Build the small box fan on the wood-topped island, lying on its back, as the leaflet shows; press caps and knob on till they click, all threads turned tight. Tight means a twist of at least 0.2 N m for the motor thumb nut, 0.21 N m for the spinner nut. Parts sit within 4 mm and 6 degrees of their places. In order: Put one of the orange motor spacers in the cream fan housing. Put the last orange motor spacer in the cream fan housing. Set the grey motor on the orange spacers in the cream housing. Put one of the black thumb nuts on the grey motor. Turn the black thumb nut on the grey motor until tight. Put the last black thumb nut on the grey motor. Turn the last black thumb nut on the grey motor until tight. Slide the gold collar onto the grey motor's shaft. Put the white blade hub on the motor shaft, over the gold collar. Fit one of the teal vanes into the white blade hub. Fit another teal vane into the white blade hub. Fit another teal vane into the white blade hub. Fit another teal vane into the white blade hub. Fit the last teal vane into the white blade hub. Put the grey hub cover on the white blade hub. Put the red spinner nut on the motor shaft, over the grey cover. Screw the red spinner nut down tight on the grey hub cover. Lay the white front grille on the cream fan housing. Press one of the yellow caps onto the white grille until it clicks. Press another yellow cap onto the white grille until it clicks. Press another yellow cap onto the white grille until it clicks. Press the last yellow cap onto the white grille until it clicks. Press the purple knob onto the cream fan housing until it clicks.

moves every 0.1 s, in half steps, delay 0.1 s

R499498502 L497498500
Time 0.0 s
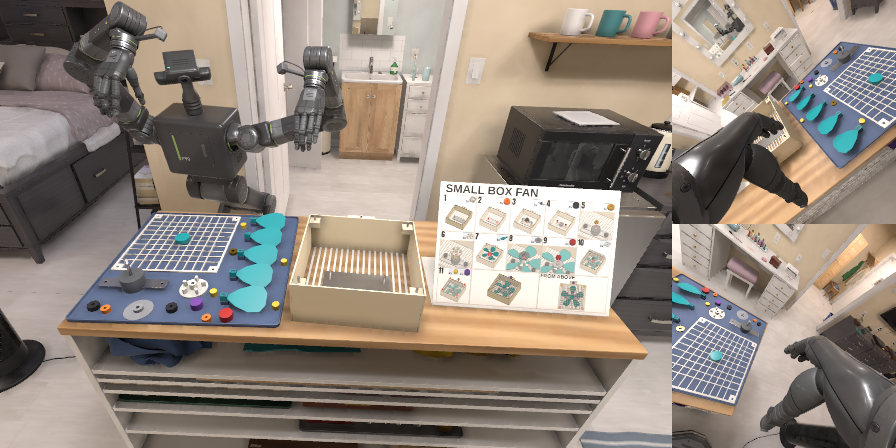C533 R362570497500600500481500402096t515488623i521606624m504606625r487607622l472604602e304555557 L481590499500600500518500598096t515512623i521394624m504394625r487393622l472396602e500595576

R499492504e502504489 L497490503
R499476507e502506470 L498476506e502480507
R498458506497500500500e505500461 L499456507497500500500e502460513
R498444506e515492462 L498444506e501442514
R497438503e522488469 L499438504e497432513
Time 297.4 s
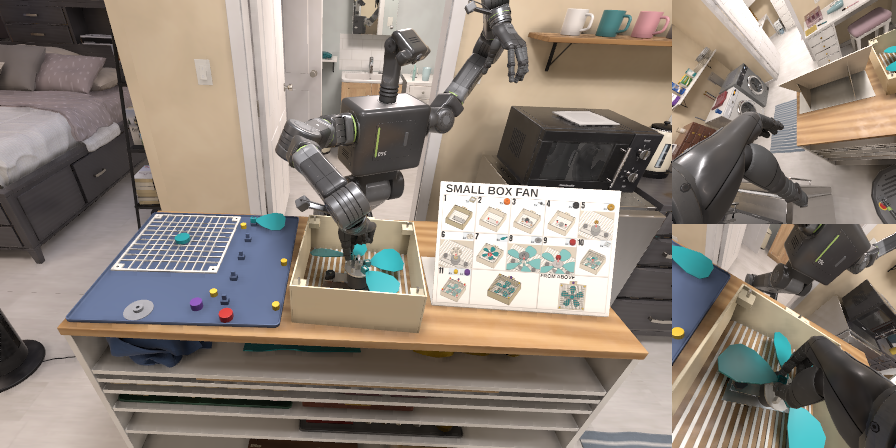C533 R513636426500600499531501595001t515535624i516556625m507545563r490543556l478542551e477583470 L626550540500600500460500592096t515512623i521394624m504394625r487393622l472396602e644541625

hold
R497498503
hold
hold
hold
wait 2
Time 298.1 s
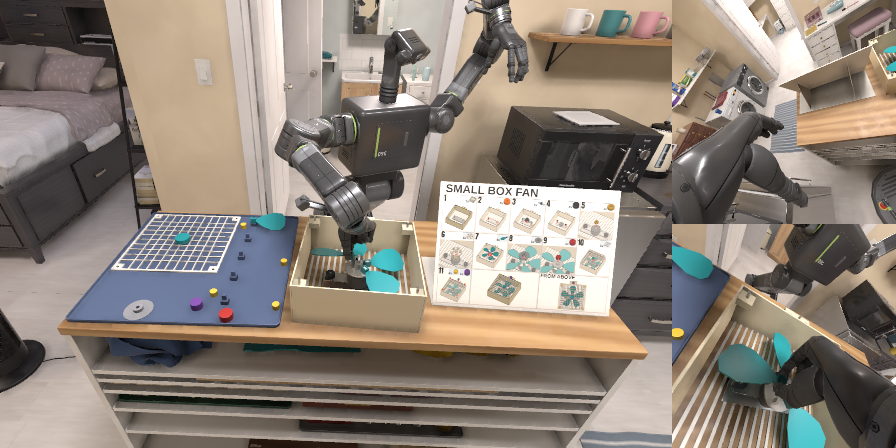C533 R513636426500600499531501595001t515535624i516556625m507545563r490543556l478542551e477582471 L626550540500600500460500592096t515512623i521394624m504394625r487393622l472396602e644541625

R496502502
R495504503501498498500
R495506503
R496508502
R496510502
R496510502
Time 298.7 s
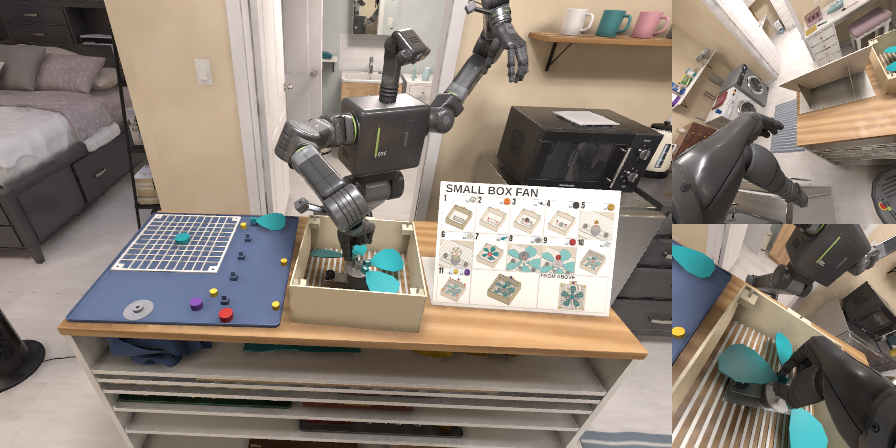C533 R513637426500600500530500595001t515535624i516556625m507545563r490543556l478542551e477583470 L626550540500600500460500592096t515512623i521394624m504394625r487393622l472396602e644541625

R497510503
R499510502
R499512502
R499512502
R497514503
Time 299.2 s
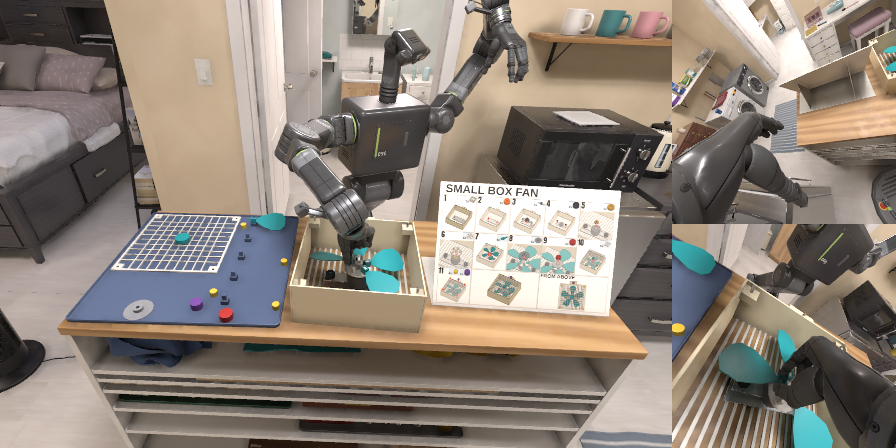C533 R513640426500600500530500595001t515535624i516556625m507545563r490543556l478542551e477584470 L626550540500600500460500592096t515512623i521394624m504394625r487393622l472396602e644541625

R497514503
R496510502
hold
hold
hold
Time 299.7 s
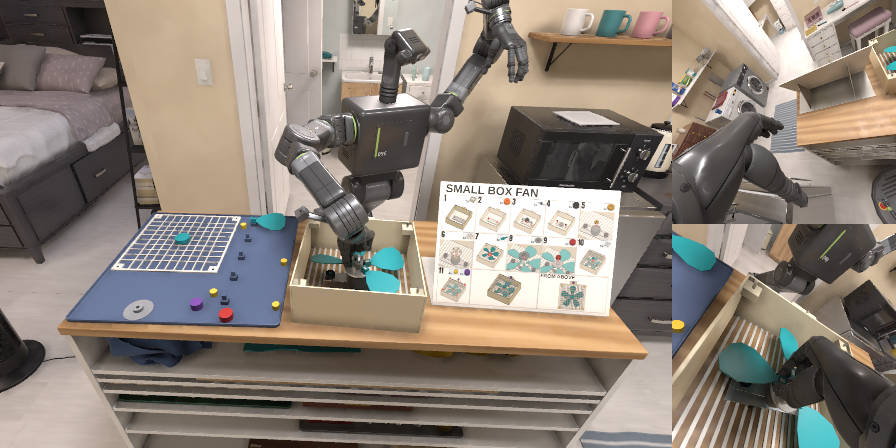C533 R513642426500600500530500595001t515535624i516556625m507545563r490543556l478542551e477586470 L626550540500600500460500592096t515512623i521394624m504394625r487393622l472396602e644541625

hold
R499500504500512500500
R499500507500526500500
R501500511500544500500
R504500514500558500500
R507500514500570500500
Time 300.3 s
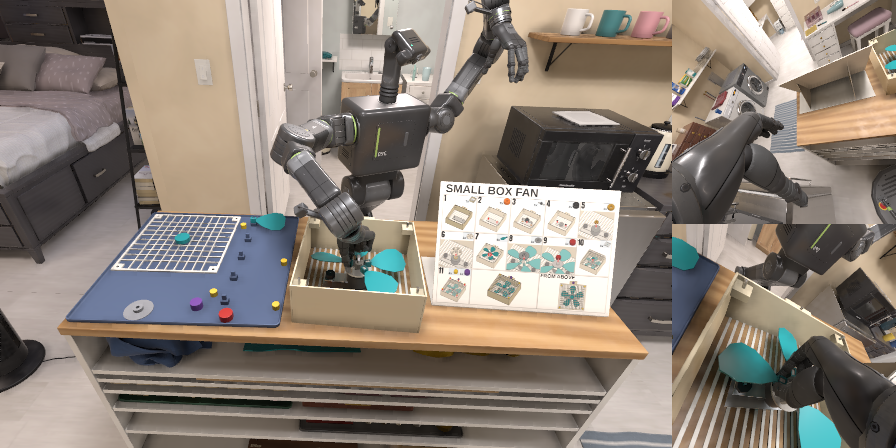C533 R513642427500600500544500590001t515534624i516556625m507545563r490543556l478542551e472586471 L626550540500600500460500592096t515512623i521394624m504394625r487393622l472396602e644541625

R508500515500574500500e428514527
R509500514498578499500e428514530
R511500512500578497500e434504535
R513500509500576497500
R513500506501574498500
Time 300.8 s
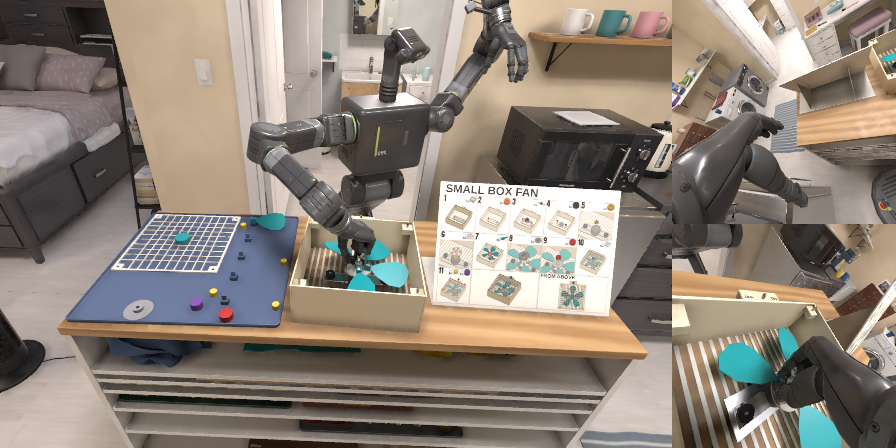C533 R516642430499600500588501548001t515534624i516556625m507545563r490543556l478542551e454587479 L626550540500600500460500592096t515512623i521394624m504394625r487393622l472396602e645540625

R512500505500564500500
R507500504500554500500
R506500502498542499500
R503500503500530497500
R502500501
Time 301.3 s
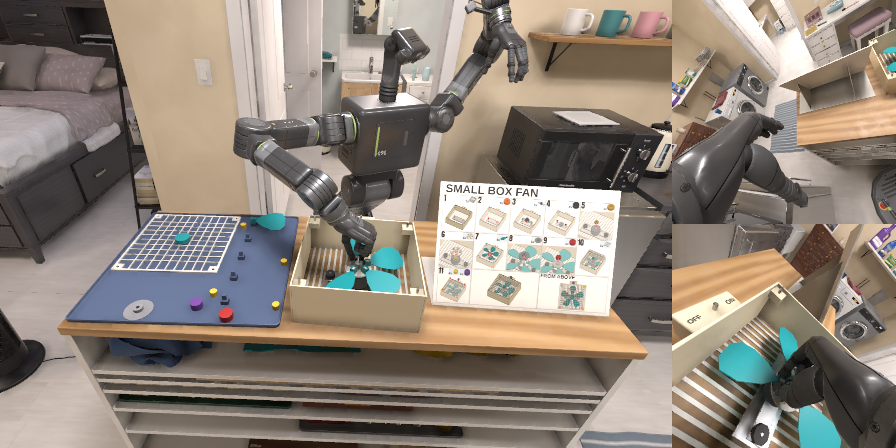C533 R519642430499600500600501500001t515534624i516556625m507545563r490543556l478542551e444587486 L626550540500600500460500592096t515512623i521394624m504394625r487393622l472396602e645540625

hold
R497500500500500500500
hold
hold
hold
hold
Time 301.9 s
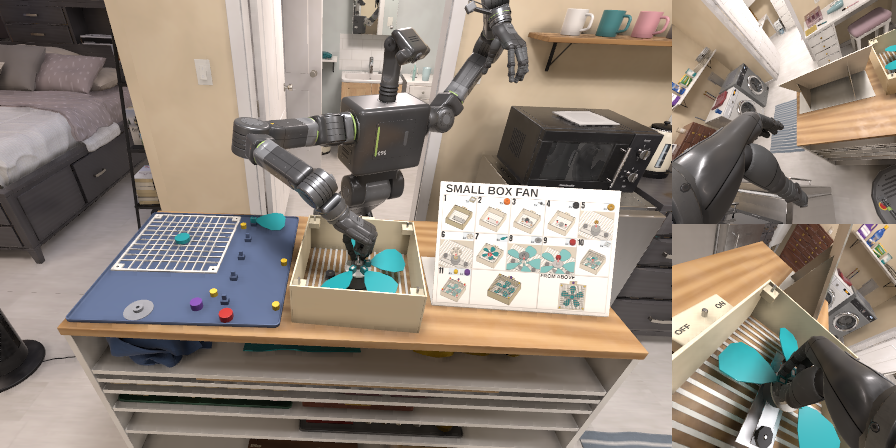C533 R520642430500600500600500493001t515534624i516556625m507545563r490543556l478542551e443587487 L626550540500600500460500592096t515512623i521394624m504394625r487393622l472396602e645540625

R497502500
hold
Rt501516494
hold
hold
R497500500t501508498i502491497
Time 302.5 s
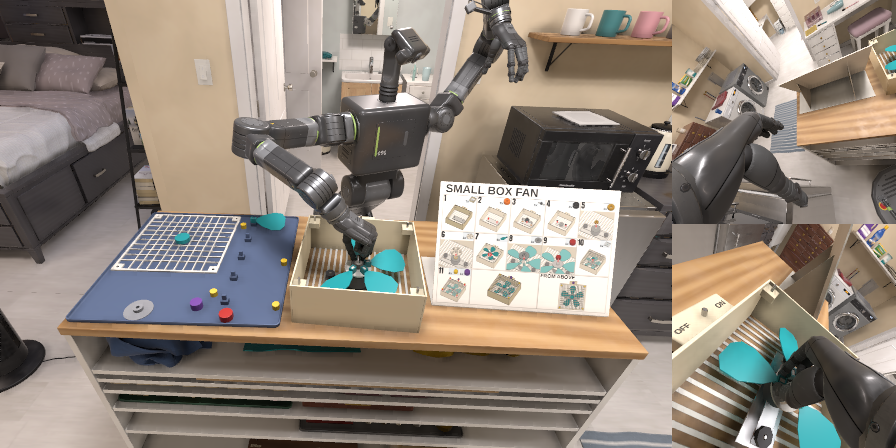C533 R520642430500600500600500493001t515534624i516556625m507545563r490543556l478542551e443587487 L626550540500600500460500592096t515512623i521394624m504394625r487393622l472396602e645540625

Rt501500500i500499500
Rt500499500i500501500
R496496502t500499500i499502500
R496484502t500498500i500502500
R496464502t500498500i500503500e510482495
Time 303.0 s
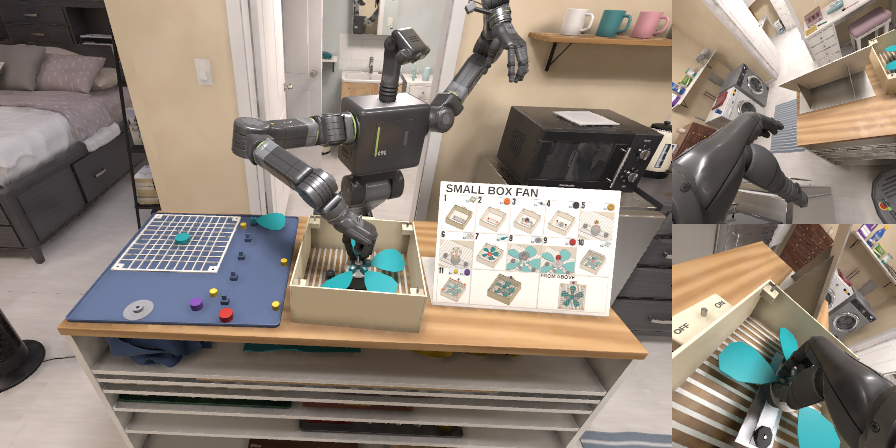C533 R520642430500600500600500493004t515532624i516559626m507545563r490543556l478542551e443587487 L626550540500600500460500592096t515512623i521394624m504394625r487393622l472396602e645540625

R497434500t500495500i499506500m500499504r500500503l501498502e513468498
R497406500t500497500r500499504l500499503
R497384503m500499508r500498507l501498506
R499364502l500499504
R497360500m499501504r500501503e532444494
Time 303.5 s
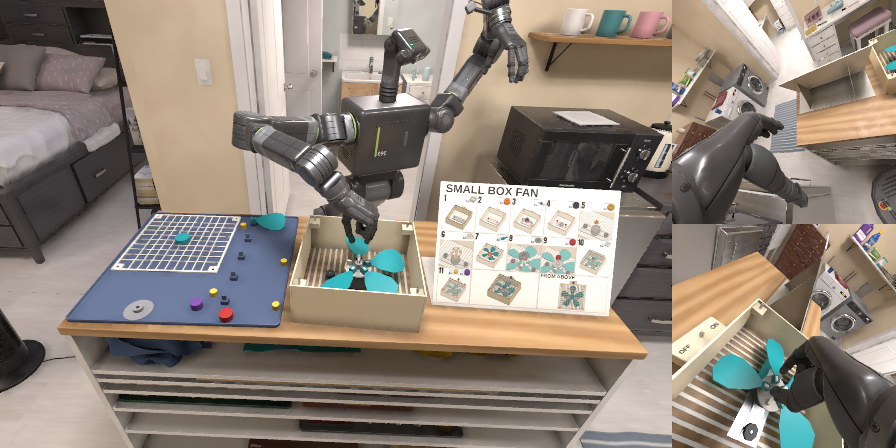C533 R520622430501600500600499493011t515528624i515565626m507543569r490541562l479540556e445580488 L626550540500600500460500592096t515512623i521394624m504394625r487393622l472396602e645540625

R496362502m499500502r500500502l500500502e538438493
R496378502m500500502r500500502
R497398503m500500502
R497422500m500500502r500499501l501500501
R497440500
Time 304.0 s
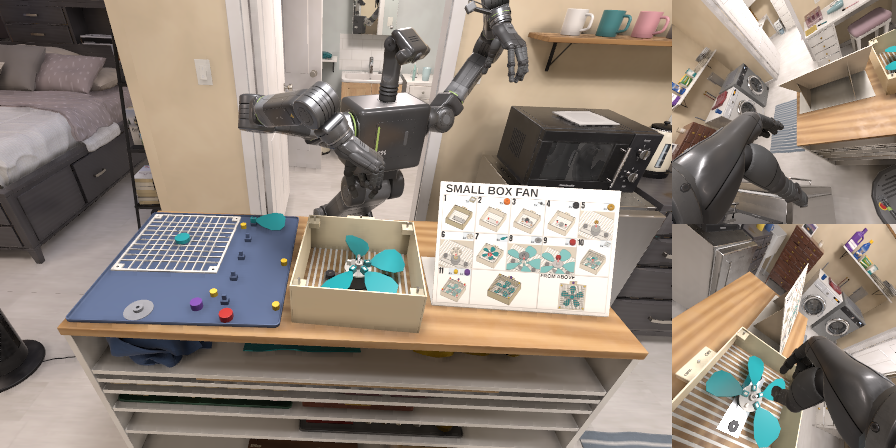C533 R520594430501600500600499493011t515528624i515565626m506543573r490541565l478540558e450570488 L626550540500600500460500592096t515512623i521394624m504394625r487393622l472396602e645540625

R496466502
hold
hold
hold
B500499500
